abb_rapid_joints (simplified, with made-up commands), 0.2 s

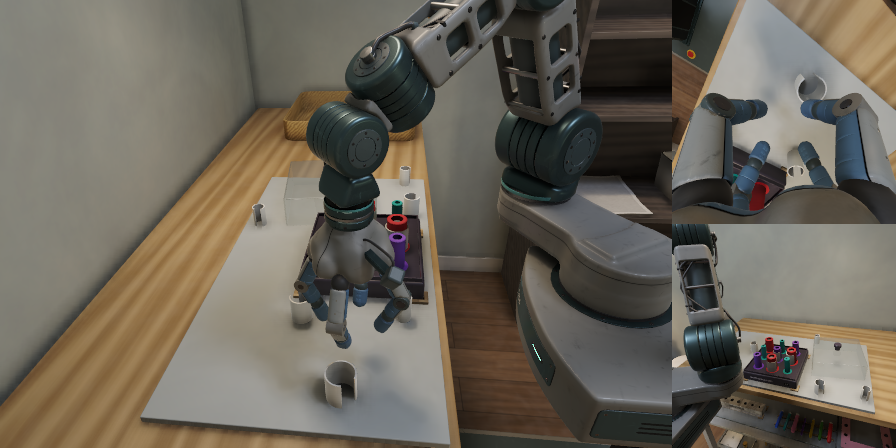R joints 61 -98 17 112 0 50 48, 422 72 113, 0 -1 -100, 98 -18 0, 62, tips 0 -40 157, 41 0 157, 0 41 157, -40 0 158. Torso joints 578. Base. Camera 370 536 552, 12 -84 -52, -99 -12 -4
MoveAbsJ [60.5,-98.5,17.3,112.4,0.5,50.5,47.9], v10, fine, tool0;
g_MoveTo 62.0;
Set_thumb [0.0,-40.4,157.3];
Set_index [40.7,0.0,157.3];
Set_middle [0.0,40.6,157.2];
Set_ring [-40.3,0.0,157.8];
Set_torso [578.5];
Set_base [0.0,0.0,0.0];

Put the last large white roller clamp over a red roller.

MoveAbsJ [55.4,-97.0,22.6,108.9,-0.2,48.5,48.5], v300, fine, tool0;
g_MoveTo 61.8;
Set_thumb [0.0,-40.4,156.8];
Set_index [40.3,0.0,157.3];
Set_middle [0.0,40.7,157.2];
Set_ring [-40.6,0.0,157.9];
